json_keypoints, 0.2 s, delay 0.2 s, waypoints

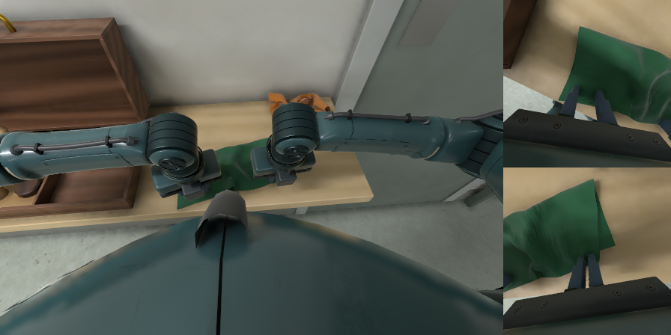R 379 -84 866, 25 2 -97, 9 -100 1, 7. L 358 93 866, 20 6 -98, 28 -96 0, 30. Base. Head -5 55. Camera 101 -6 1305, 57 -5 -82, -9 -100 0
{"right": {"points": [348.2, -85.6, 981.8, 377.5, -70.4, 865.6, 379.8, -97.2, 865.8]}, "left": {"points": [334.3, 85.2, 983.8, 365.4, 68.8, 866.4, 351.5, 116.5, 866.5]}, "base": [0.0, 0.0, 0.000], "head": [-0.089, 0.960]}

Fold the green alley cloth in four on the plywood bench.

{"right": {"points": [348.8, -85.0, 981.2, 378.0, -72.4, 865.0, 379.9, -94.7, 865.2]}, "left": {"points": [334.5, 85.2, 983.4, 365.5, 68.8, 866.0, 351.5, 116.5, 866.2]}, "base": [0.1, 0.0, 0.000]}
